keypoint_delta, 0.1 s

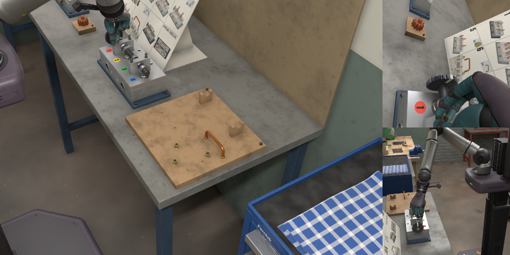R -232 856 1328, 0 100 0, -2 0 100, 3, tips 18 36 124, 24 51 124, 5 56 124, -10 42 56, -22 42 51. Base. Camera 971, 2 69 73, 100 -3 0

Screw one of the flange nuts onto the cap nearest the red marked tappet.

R501501499496499502502500493t499515495i498494498m500492497r500500500l500500500 B500500500
